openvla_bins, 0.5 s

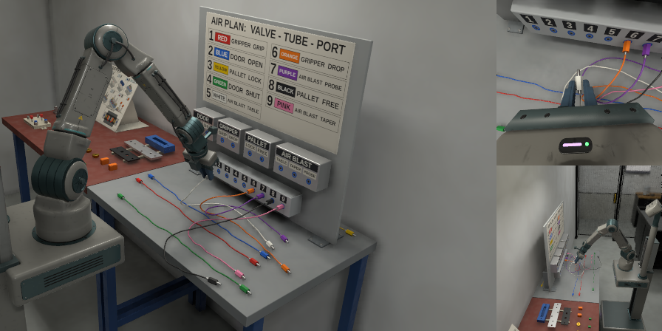R -140 34 1644, 19 65 74, 85 28 -46, 15. Base. Camera 1686, 8 -91 -40

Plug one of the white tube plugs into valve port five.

180 156 150 125 172 146 1 128 128 128
